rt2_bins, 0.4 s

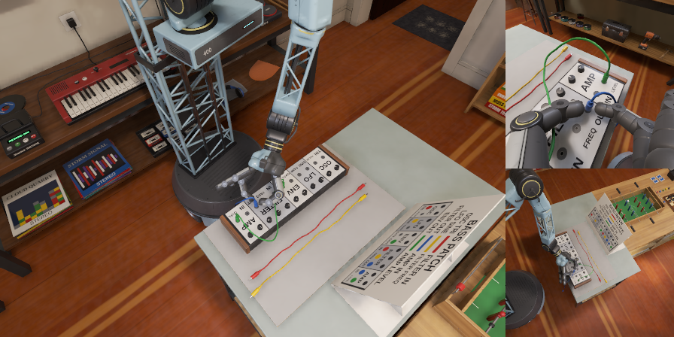R 575 -277 886, 23 -74 -63, -95 -32 4, 16, tips 0 -21 158, 30 125 157, 0 18 160, -30 123 158. Base. Camera 941 -616 1787, -42 39 -82, 74 67 -6

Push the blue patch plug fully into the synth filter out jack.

0 129 126 126 140 130 131 229 128 128 128 128 128 128 128 128 128 128 128 128 128 128 128
